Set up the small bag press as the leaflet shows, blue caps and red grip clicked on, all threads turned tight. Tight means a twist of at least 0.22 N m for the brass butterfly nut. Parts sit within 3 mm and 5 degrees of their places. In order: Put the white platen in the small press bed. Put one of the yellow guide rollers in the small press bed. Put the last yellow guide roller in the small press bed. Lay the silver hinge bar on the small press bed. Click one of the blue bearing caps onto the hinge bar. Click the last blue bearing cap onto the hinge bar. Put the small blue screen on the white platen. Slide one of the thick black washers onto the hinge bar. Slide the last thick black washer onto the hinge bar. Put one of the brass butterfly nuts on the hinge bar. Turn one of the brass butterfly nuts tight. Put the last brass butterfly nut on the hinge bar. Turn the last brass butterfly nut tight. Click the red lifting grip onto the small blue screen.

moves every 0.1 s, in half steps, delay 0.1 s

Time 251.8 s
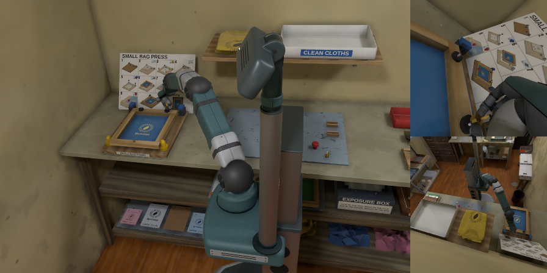C535 R433734653509599510446496584004t517533606i518559608m507545563e480656548

R502506501
R502508501
R500508500
hold
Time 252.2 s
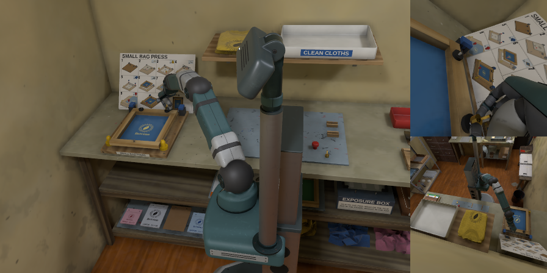C535 R433736653509599510446496584004t517533606i518559608m507545563e480657548

hold
Rt500503498i501495497
Rt500501499i500498499
Rt500499500i500501500
Rt500496501i500503500
Rt500494501i500505500
Rt499484500i498518499m500499505
Rt497481509i497526511m500500506
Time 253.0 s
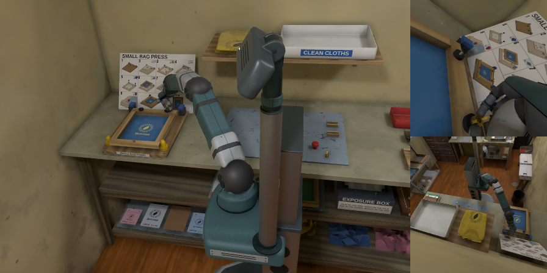C535 R433736653509599510446496584009t517530607i518562608m507545563e480657548

Rt498480515i497521515m500500506
Rt499487514i499511512
Ri500504505m499500504
Rt500494503m499499505
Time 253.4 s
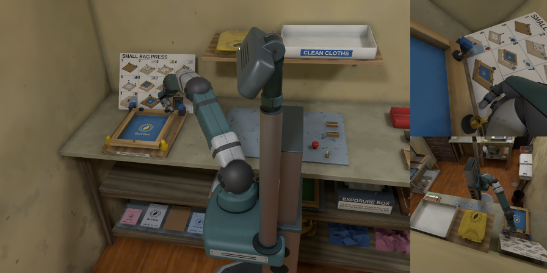C535 R433735653509599511446496584040t515511620i515588622m507544569e480657548

Rt500493501i500501501
Rt500491500m500500502
Rt500491500
hold
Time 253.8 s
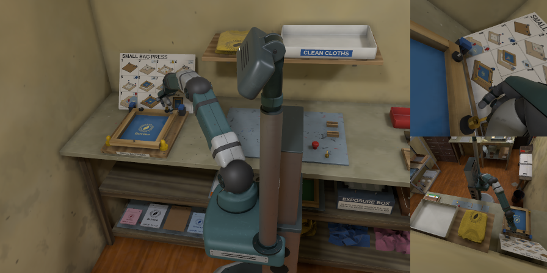C535 R433734653509599510446496584043t516509623i515589624m506543574e480657548

R501506498t500493500
R501496498
R500484500
R499470497t500499500
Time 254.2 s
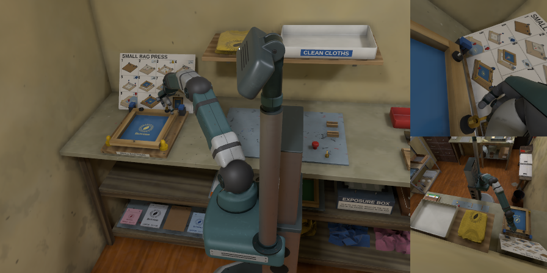C535 R433734653509599510446497584050t515502623i515589624m506544574e480656548

R498468490501502503500t500502500
R498472481499506506500t500503500
R499484475498510508500
R499492472497510510500
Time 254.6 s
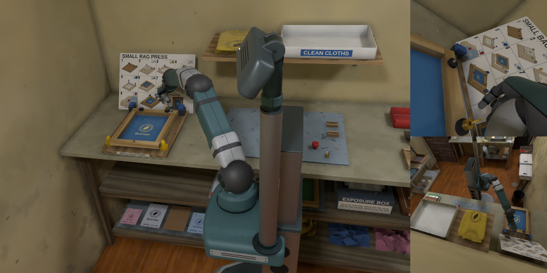C535 R433728650507599510449495586048t515503623i515589624m506544574e481653545

R500498473497510510500
R499500475498508508500
R500500478498508508500
R500500482497506505500
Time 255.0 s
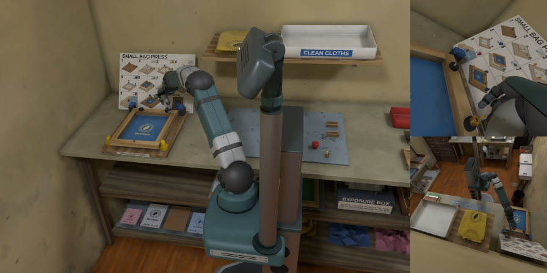C535 R433728645501600508455493589047t516504623i515589624m506544574e482647541

R500500487498506504500
R499500488498504504500
R499500493
hold
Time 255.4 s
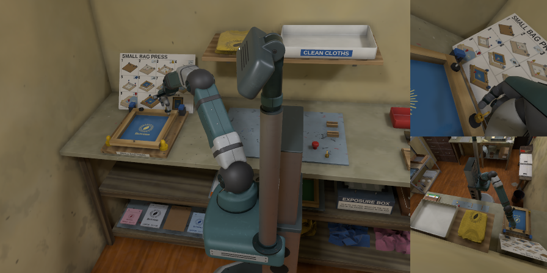C535 R432728642498600507459493591047t516504623i515589624m506544574e483645539

hold
R500508504500502500500
R503514508499502502500
R504518513
R506516514500502500500
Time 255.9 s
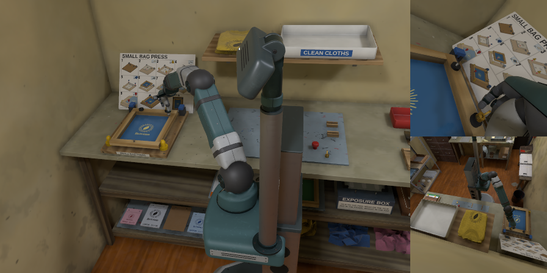C535 R433729643497600506459493591047t516504623i515589624m506544574e483646539

R511512514500502500500
R516504513500504500500
R520502508500504500500
R523502503500504500500
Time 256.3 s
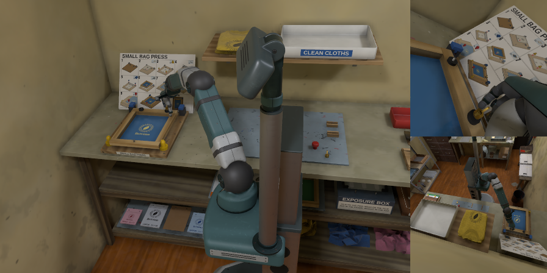C535 R435731646497600506461493592047t516504623i515589624m506544574e483648542

R524500497
R524500492500502500500
R521500486500502500500
R514500482i499497500
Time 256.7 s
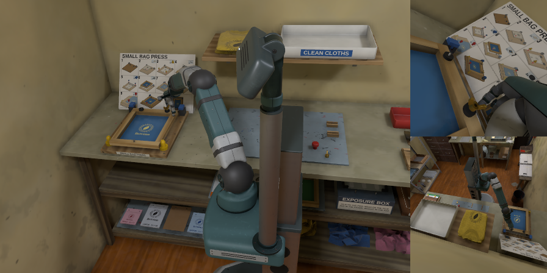C535 R439732645497600506463493593049t516504623i516592624m506544574e484646541

R507500479i499496500
R499500477500498500500i499495500
R491500478i500494500
R485500481500496500500i501493500
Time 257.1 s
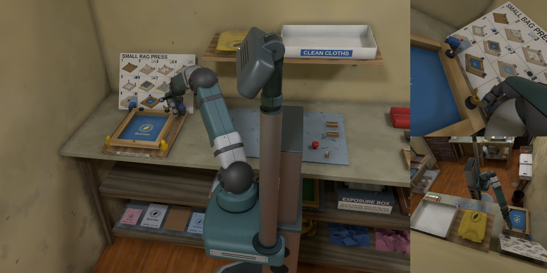C535 R440732641497600507463493593049t515504623i514593624m506544574e485644538

R480500487500496500500
R473500491500496500500i503494501
R471500496500496500500
R471500503500496500500i503498501
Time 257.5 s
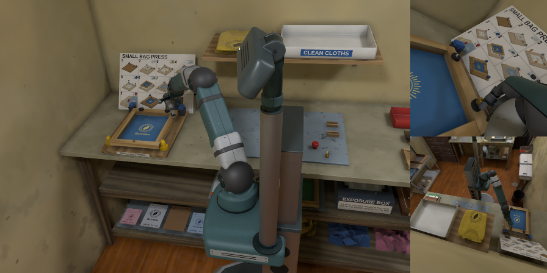C535 R437732639497600507461493592046t516504623i513587623m506544574e485643537

R477500510i503500501
R483502516i503503500
R492502520i502505500
R500502522i501507500
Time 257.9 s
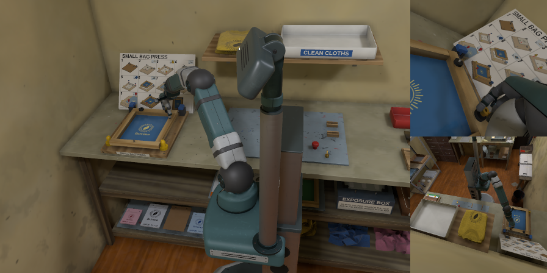C535 R433732641497600507460493591044t516504623i516583625m506544574e483645539

R507502522500502500500i499508500
R513500518
R520500513500504500500i498506499
R523500507500504500500i498505499
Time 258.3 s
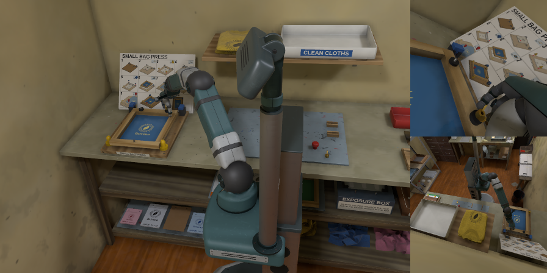C535 R434732645497600507461493592047t515504623i517588625m506544574e483648541

R524500501500504500500i497504499
R525500495
R522498489
R517498484500502500500i498497500
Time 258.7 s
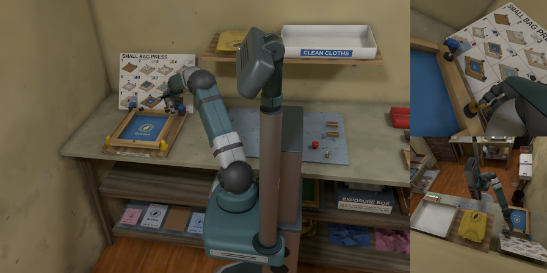C535 R438732645497600507463493592050t515504623i516594624m506544574e484647541

R510500480i498495500
R503500477500500500500i499494500
R496500478500498500500i500493500
R488500480498496499500i501493501
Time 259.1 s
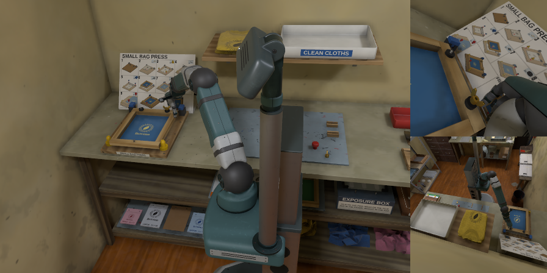C535 R440732642497600507463492593050t515504623i513594623m506544574e485644539

R481500485i501493501
R474500489500496500500i502493501
R470500493i503494501
R467502499500494500500i503497501
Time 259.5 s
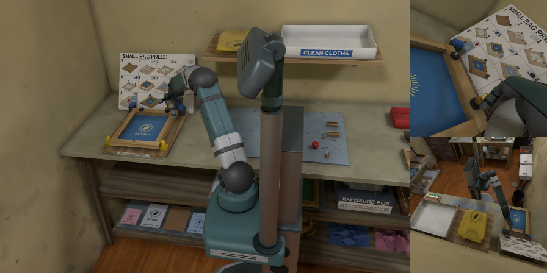C535 R438732639497600506462493592047t516504623i513588624m506544574e485643538

R473502509i503499501
R477502513i504501500
R486502518i503504500
R497500523500500500500i502506500
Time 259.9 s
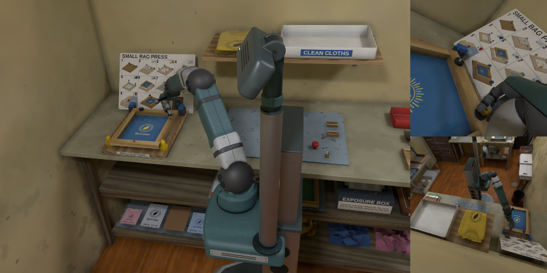C535 R433732641497600507460493591044t516504623i515583625m506544574e483645539

R506500523500502500500i500507500
R512500520i499508499
R518500514500504500500
R520500510i498506499
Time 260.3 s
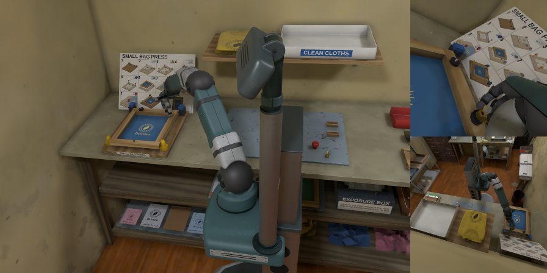C535 R434732645497600507460493592046t515504623i518587625m506544574e482648541

R514500507
R509500505500502500500i497503500
Ri497501500
Ri497499500
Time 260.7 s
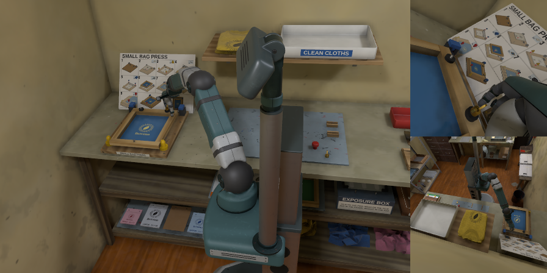C535 R436732646497600507462493592049t515504623i516593624m506544574e483648542

Ri498498500
Ri499497500
Ri499497500
R504500500i499496500
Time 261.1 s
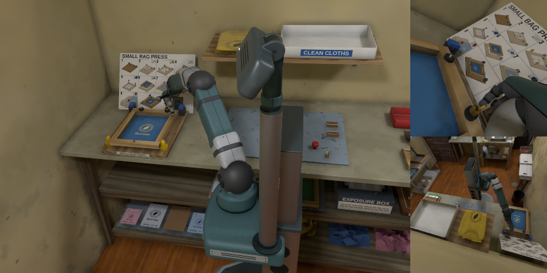C535 R436732646497600507462493592049t515504623i515593624m506544574e483648542

R510500498
R519500494500502500500i500496500
R521500490i500496500
R517500484500502500500i500496500
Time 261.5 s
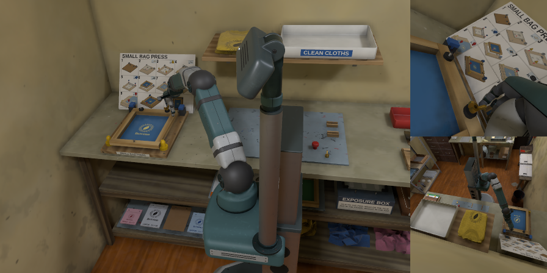C535 R438732646497600507463493592048t516504623i514591624m506544574e484647541

R510500480i500496500
R505500478i500495501
R498500478500498500500
R490500479i500494501
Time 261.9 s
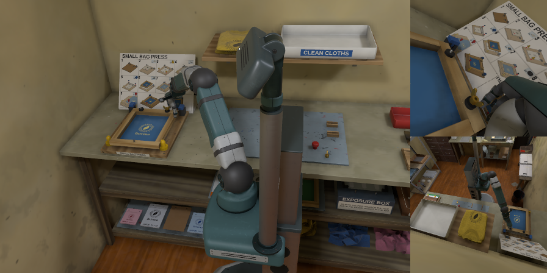C535 R440732642497600507463493593048t516504623i514591624m506544574e485644539

R484500483498496499500
R478500486498496499500i501495500
R474500493500496500500i502496500
R471500499500496500500
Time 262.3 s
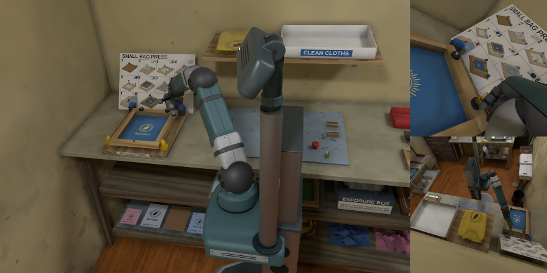C535 R438732639497600506462493592047t516504623i513588624m506544574e485643538

R473500504500496500500i503499500
R475500509
R483502516i503503500
R493502523i502505500
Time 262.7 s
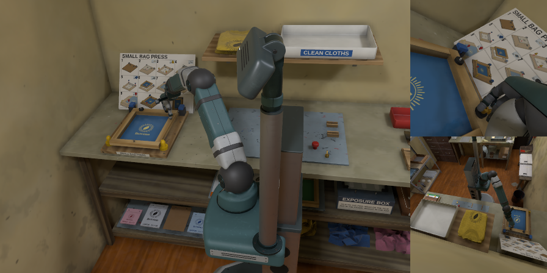C535 R434732640497600506460493591044t516504623i515583624m506544574e483645539

R501500523500500500500i501506500
R507500522500502500500i500507500
R513500518500504500500i499507500
R520500513500504500500i498507500
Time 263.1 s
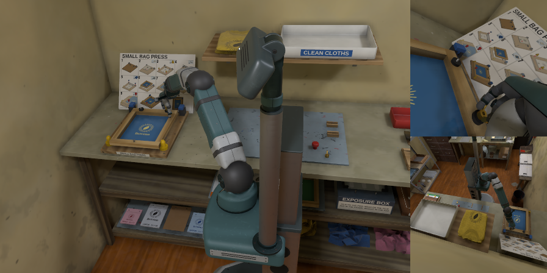C535 R433732644497600506460493592046t516504623i517586624m506544574e482648541

R523500507500504500500i498506500
R526500502500504500500
R525500495i497501499
R522500489500502500500
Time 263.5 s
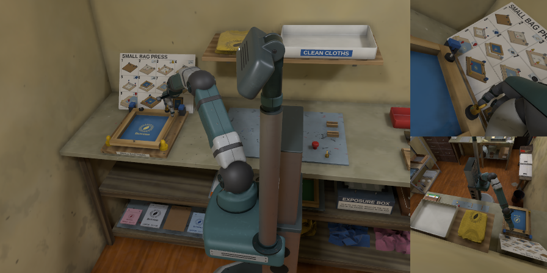C535 R437732646497600506462493592050t515504623i517594624m506544574e484648542

R515500483i497497500
R508500480i498495500
R502500479i499493500
R496500478500498500500i500492501
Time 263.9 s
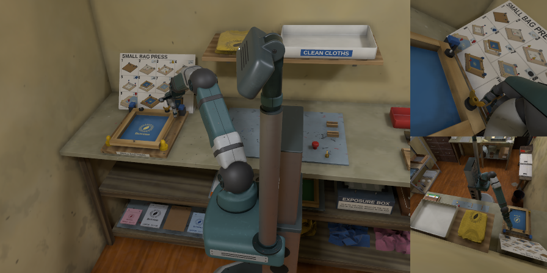C535 R440732643497600507463493593051t515504623i514596623m506544574e485645539

R488500480500496500500i501492501
R481500485500496500500t499500500i501492501
R474500489500496500500i502492501
R470500493500494500500i503494501
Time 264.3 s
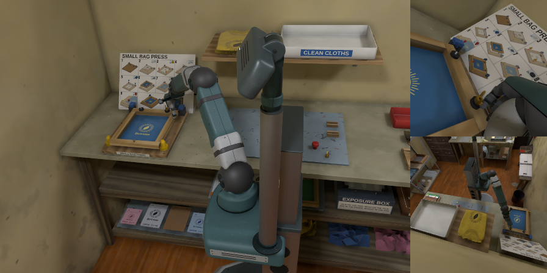C535 R439732640497600507462493592048t515504623i512590624m506544574e485643538

R470502502t501500500i503498500
R473502509i503500500
R479502514i503503500
R488502519i502505500
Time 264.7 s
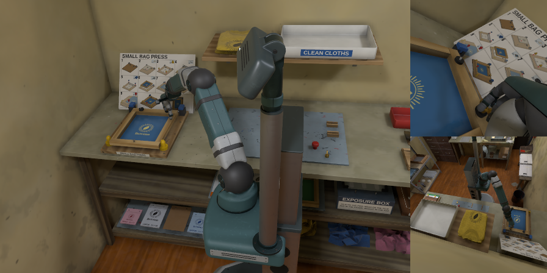C535 R434732640497600507460492591044t516504623i515583624m506544574e483645538

R500500522i501507500
R506500523500502500500t499500500i500507500
R512500520500504500500i499507500
R517500515i499506499
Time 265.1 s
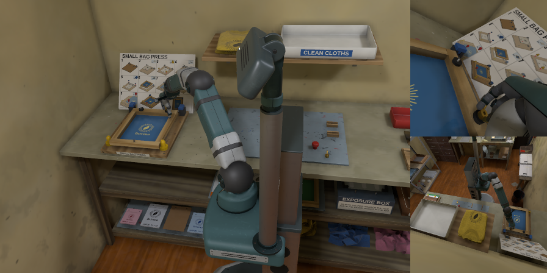C535 R433733644497600507460493591046t516504623i517586624m506544574e482647541

R522500509500504500500i498506499
R525500504500504500500
R523500499500504500500
R522500493i497500500
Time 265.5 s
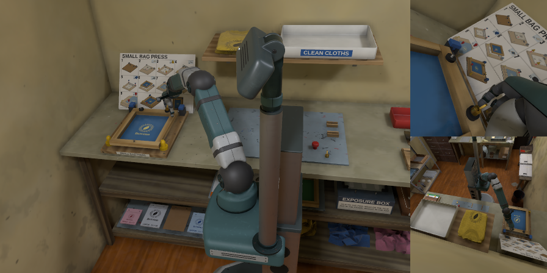C535 R437733646497600507462493592049t515504623i517593624m506544574e484648542

R519500490i497498500
R516500486i497495500
R513500489i497493500
Ri498490501
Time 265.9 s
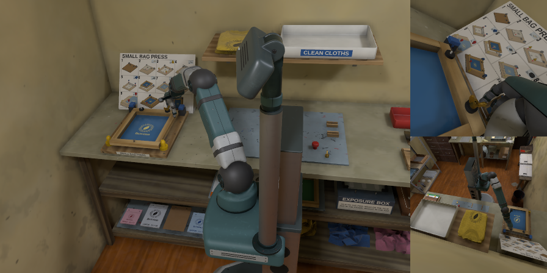C535 R439733644497600507463492593051t515505623i516598623m506544574e485646540

Ri498488501
Ri498486501
Rt499500500i498484501
Ri499483501
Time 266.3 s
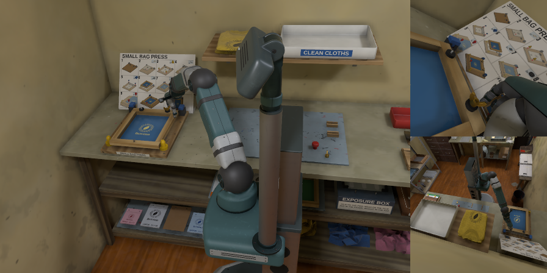C535 R440733643497600507463493593051t515505623i515597623m506544574e485645540

Ri499483501
Ri500482501
R507500490i500482501
R507500486i500482500
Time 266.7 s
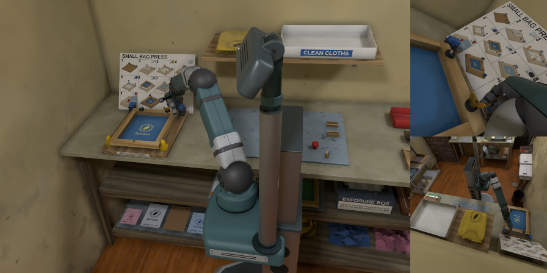C535 R440733644497600507463492593049t514505623i514594624m506544574e485645540

R505500482i500481500
R502500479t501499500
R499500475498498499500i502478500
R497500471
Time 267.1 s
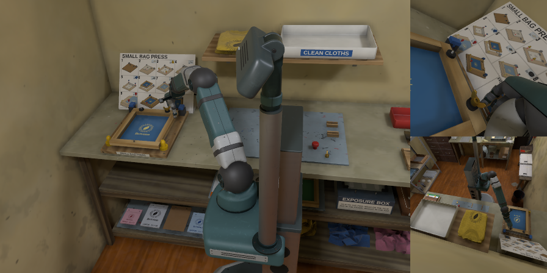C535 R440733642497600507463492593050t514505623i513595623m506544574e485644539

R493500474i504474500
R493500478500498500500i505471500
Ri506469500
Ri506467500
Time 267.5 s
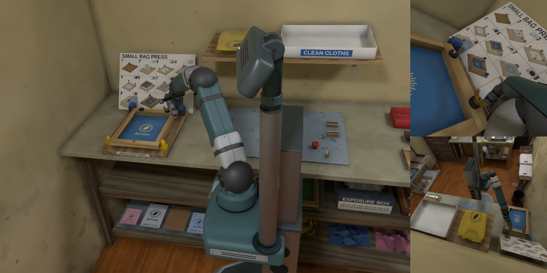C535 R440733640497600506463493593052t515504623i511598622m506544574e485643538

Rt499500500i506465499
R497498494i507464499
R502498514501500498500i507462498
R502500519i507463497
R498500512
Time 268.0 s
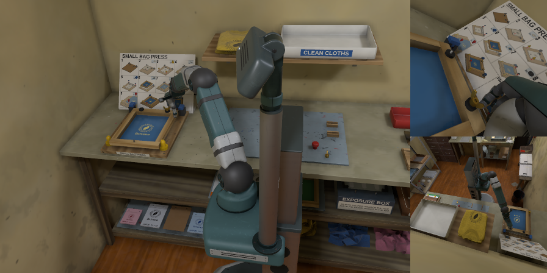C535 R440732644497600507464493593046t514504623i516586624m506544574e485645539

R499498502500500500500
Ri501480497
Rt501500500i500483497
R500500491i500486498
Ri500490498
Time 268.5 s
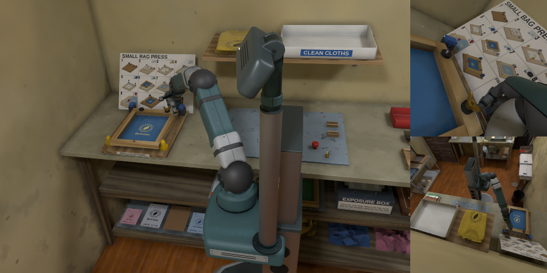C535 R440732646497600507464492593042t515504623i517578624m506544574e485646541

R499488493t501506495i498505500
R499468493t501511486i498509499
R503454477504496500500t501511484i498509499
R510454454512492499500t501510488
R520468427515490497500t500503497i500501499
